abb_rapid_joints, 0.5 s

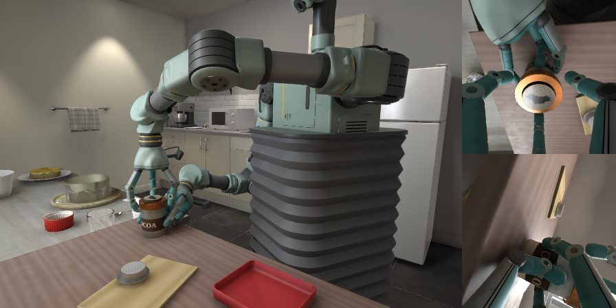R joints 2 16 -9 108 -129 66 128, 473 -74 25, 50 79 -34, 45 9 89, 57, tips 0 26 103, 9 9 148, -61 36 147. L joints 95 -4 -114 74 -101 81 -164, 502 -86 97, 0 0 -100, -81 59 0, 87, tips 0 51 146, 45 -26 146, -45 -26 147. Torso joints 404. Base. Camera 578 672 341, -37 -92 -16, -93 37 0
T_ROB_R: MoveAbsJ [1.8,16.3,-8.6,107.5,-129.2,66.2,127.7], vmax, fine, tool0;
T_ROB_R: g_MoveTo 57.1;
T_ROB_R: Set_thumb [0.0,26.3,103.1];
T_ROB_R: Set_index [9.2,8.8,148.1];
T_ROB_R: Set_middle [-60.8,35.9,146.7];
T_ROB_L: MoveAbsJ [95.4,-4.5,-113.6,74.1,-100.8,81.0,-164.1], vmax, fine, tool0;
T_ROB_L: g_MoveTo 86.6;
T_ROB_L: Set_thumb [0.0,50.9,146.1];
T_ROB_L: Set_index [44.6,-25.7,146.4];
T_ROB_L: Set_middle [-44.6,-25.7,146.8];
Set_torso [404.3];
Set_base [0.0,0.0,0.0];

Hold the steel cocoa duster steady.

T_ROB_R: MoveAbsJ [1.9,16.3,-8.7,107.5,-129.4,66.3,128.0], vmax, fine, tool0;
T_ROB_R: g_MoveTo 41.7;
T_ROB_R: Set_thumb [0.0,26.0,104.8];
T_ROB_R: Set_index [0.9,9.2,144.7];
T_ROB_R: Set_middle [-50.2,29.0,148.5];
T_ROB_L: MoveAbsJ [95.4,-4.5,-113.6,74.0,-100.8,81.0,-164.2], vmax, fine, tool0;
T_ROB_L: g_MoveTo 51.2;
T_ROB_L: Set_thumb [0.0,24.0,141.8];
T_ROB_L: Set_index [15.3,-8.8,140.0];
T_ROB_L: Set_middle [-15.7,-8.7,140.0];
